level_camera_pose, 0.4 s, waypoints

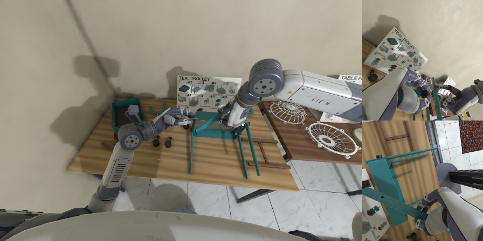R 168 364 344, -42 65 63, 30 76 -58, 16, tips 15 29 124, 24 60 126, 6 61 125, -10 43 56, -22 42 51. L 32 346 311, 100 3 -9, -8 -14 -99, 14, tips 15 -31 124, 24 -60 125, 6 -61 125, -10 -43 55, -22 -42 50. Base. Head 5 49. Camera 678, 0 76 65, 100 0 0
R542591336458565563530576442016t500500500i500500500m500500500r500500500l500500500 L508587328600503491492486401014t500500500i500500500m500500500r500500500l500500500 B500500500 E500500

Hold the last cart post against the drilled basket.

R529601334437562547557578474001t502512497i498491497m500496498l501499501 L508587328600503491492486401000t501489497i499505498m500506498l501501501
